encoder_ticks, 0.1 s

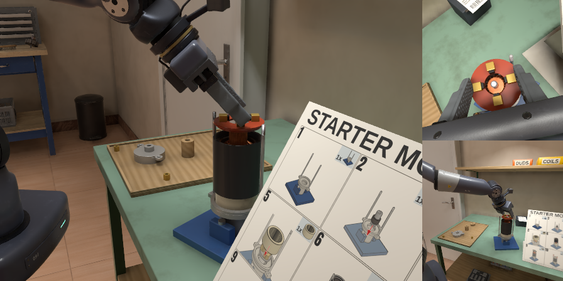R joints 15 12 88 21 43 148, 565 -77 227, 66 8 -75, 12 -99 0, 59. Torso joints 423. Camera 577 -656 394, -9 93 -35, 100 9 -1
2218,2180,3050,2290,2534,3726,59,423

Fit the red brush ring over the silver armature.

2218,2181,3055,2295,2531,3720,50,423
